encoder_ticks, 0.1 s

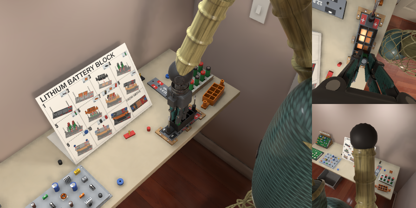R joints 151 -5 12 134 -3 -17 126, 519 -121 947, -1 0 -100, -94 34 1, 17. Torso joints 643. Camera 238 683 1964, 28 -60 -75, -91 -42 0
3767,1988,2179,3569,2009,1849,3478,17,643

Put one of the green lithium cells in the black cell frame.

3765,1986,2179,3569,2010,1853,3478,8,643
